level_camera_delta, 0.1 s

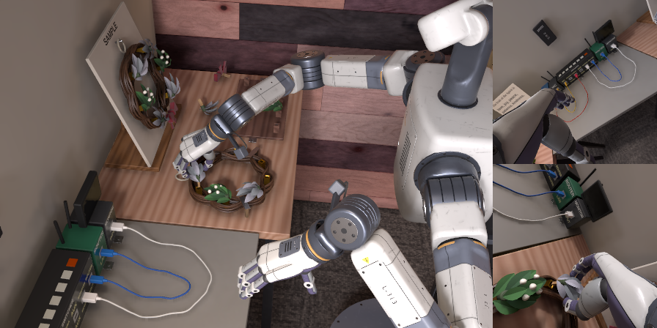R -123 1057 1176, -8 96 27, -94 2 -33, 38, tips 14 20 124, 23 74 125, 7 74 125, -10 43 57, -22 42 51. L 67 857 648, 0 100 0, 99 0 -12, 96, tips 15 12 123, 21 -106 124, 4 -106 125, -13 -107 122, -28 -104 102. Base. Camera 1141, 1 66 75, 100 -1 0

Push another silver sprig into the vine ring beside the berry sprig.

R500506499501501500484t503535488i498480495m499482494r499500500l501499501 L500500500 B500500500
